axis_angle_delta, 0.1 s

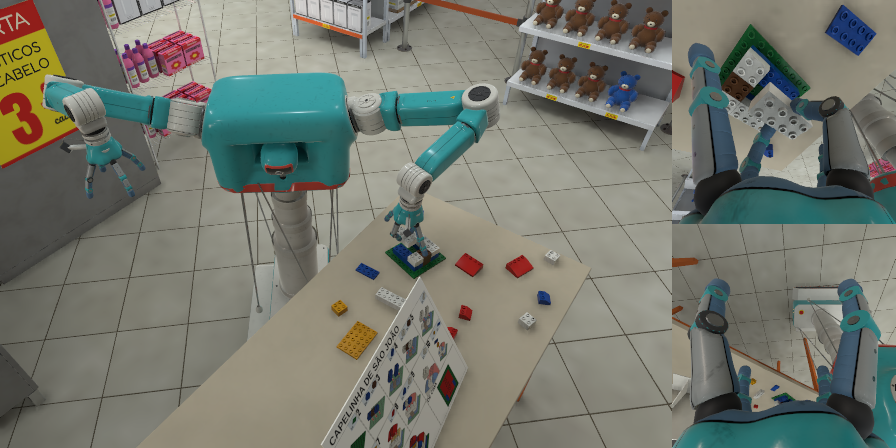R 326 -393 326, 0 0 -100, -70 71 0, 126, tips 0 -73 123, 72 0 123, 0 72 123, -72 0 123. L 339 354 99, -7 -5 -100, 57 -82 0, 25, tips 0 18 122, 84 0 118, 0 -20 122, -76 0 122. Base. Camera 1345 169 1137, -71 -1 -70, 2 100 -3

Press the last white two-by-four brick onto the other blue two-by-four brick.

right position: 0.0 0.0 0.0; index: 0.0 0.0 0.0; middle: 0.0 0.0 0.0
left position: -0.1 0.1 -1.2; gripper: 1.0; thumb: 0.0 -2.4 -1.5; index: 0.1 0.0 -0.1; middle: 0.0 3.5 -2.5; ring: 0.0 0.0 0.0
base: 0.0 0.0 0.0
